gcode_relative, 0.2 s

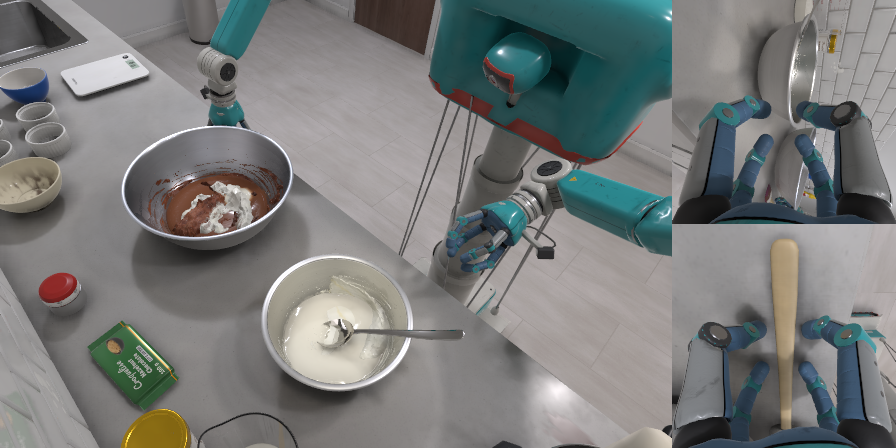R 457 -527 912, 0 0 -100, -70 72 0, 46, tips 0 -30 123, 30 0 123, 0 30 123, -30 0 123. L 412 129 1032, 90 -21 -38, 42 63 65, 35, tips 0 24 123, 25 0 123, 0 -24 123, -24 0 123. Camera 900 286 1614, -48 -45 -75, -72 69 4

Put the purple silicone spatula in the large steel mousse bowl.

T1 G91 G1 X0.1 Y0.6 Z-1.7 A0.0 B0.0 C0.0 S44.4
T1 M100 (thumb) 0.0 2.0 0.0
T1 M100 (index) -1.4 0.0 -0.1
T1 M100 (middle) 0.0 -2.4 0.0
T1 M100 (ring) 1.4 0.0 -0.2
T2 G91 G1 X0.0 Y0.0 Z0.0 A0.0 B0.0 C0.0 S34.4
